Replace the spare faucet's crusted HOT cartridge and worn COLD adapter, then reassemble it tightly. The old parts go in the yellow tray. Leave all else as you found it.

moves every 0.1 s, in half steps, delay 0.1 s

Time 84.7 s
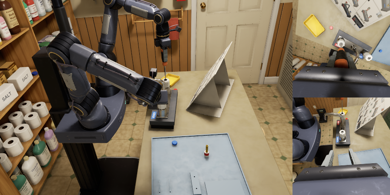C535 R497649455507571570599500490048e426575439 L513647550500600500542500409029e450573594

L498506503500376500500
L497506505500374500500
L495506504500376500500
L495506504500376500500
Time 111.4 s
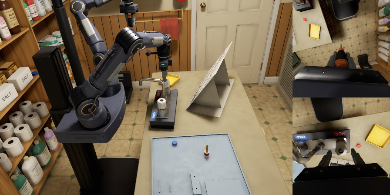C535 R512680551500600500517500599062e476593487 L466625643500600499410501543029e394586618

R499536497
R499520497
hold
R497500498
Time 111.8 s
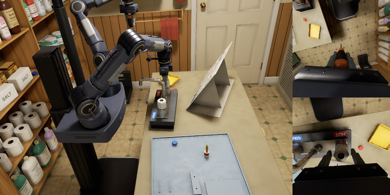C535 R513685550500600500517500599062e477595488 L466625642500600499410501543029e394586618

hold
R498498499500500500460
R498498499500500500460
R498498499500500500460
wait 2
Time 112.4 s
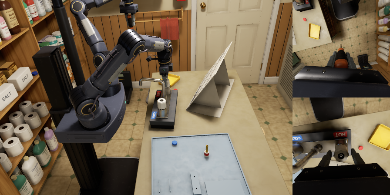C535 R513685551500600500517500599050e477595488 L466625643500600499410501543029e394586618

R497500498500500500460
R497498498500500500490
R497498498500500500490
R497498498500500500490
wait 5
R498494499
R498490499
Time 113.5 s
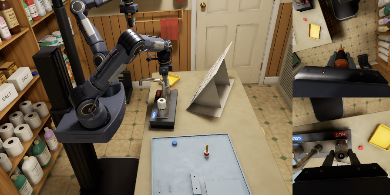C535 R513685551500600500517500599045e477595488 L466625643500600499410501543029e394586618

R498486499
R498486499
R498486499
R498490499
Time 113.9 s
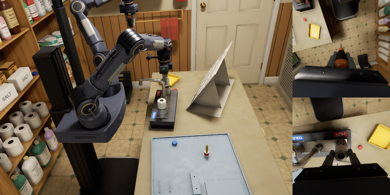C535 R513683551500600500517500599045e476594488 L466625643500600499410501543029e394586618

R497492498
R497496498
hold
hold
R501498498
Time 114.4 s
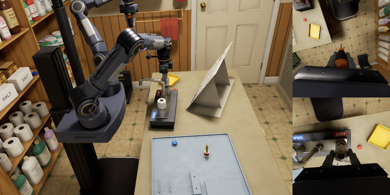C535 R513682551500600500517500599045e476594488 L466625643500600499410501543029e394586618

hold
R500500500
R495500501
R493498500
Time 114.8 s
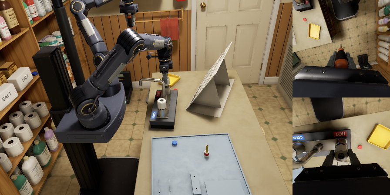C535 R513682551500600500517500599045e476594488 L466625642500600499410501543029e394586618

R492498498
R494498494
R497498493
R499494497
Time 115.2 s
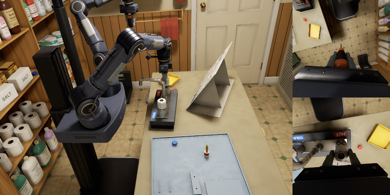C535 R512682550500600500517500599045e476593488 L466625643500600499410501543029e394586618

R500488500
R499476502
R498464499
R498446499
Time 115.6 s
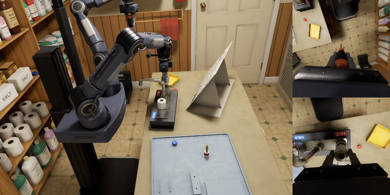C535 R513678551500600500517500599045e475592488 L466625643500600499410501543029e394586618

R497434498
R498426499
R498428496
R498440496
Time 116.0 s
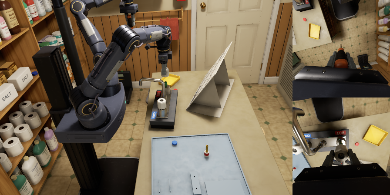C535 R513664551500600500517500599045e471588486 L466625643500600499410501543029e394586618

R497456498e496494495
R498476499
hold
hold
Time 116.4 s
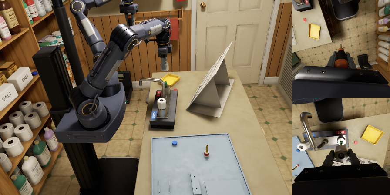C535 R513658551500600500517500599045e471588486 L466625643500600499410501543029e394586618

hold
R507512476
R517524452
R529540424
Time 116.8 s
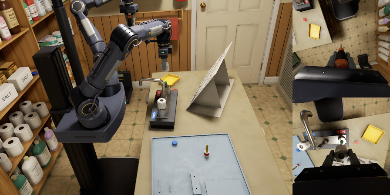C535 R514661547500600500517500599045e471588483 L466625643500600499410501543029e394586618

R535548411
R538556406
R537556408
R536558410
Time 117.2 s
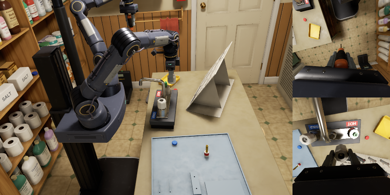C535 R522672528500600500517500599045e473589473 L466625642500600499410501543029e394586618

R537560412
R535564411
R535566411e521530454
R534568417501500498500
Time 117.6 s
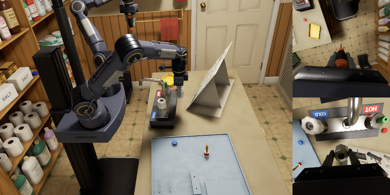C535 R530685511500600500517500599045e477594464 L466625643500600499410501543029e394586618

R533574419
R529580424
R528582430
R519580449
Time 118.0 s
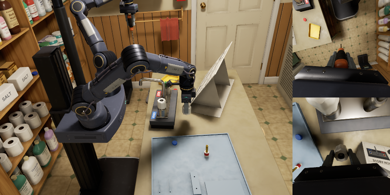C535 R538704494500600500517500599045e482602457 L466625642500600499410501543029e394586618

R510568471
R503550488
R499532495
R499512497
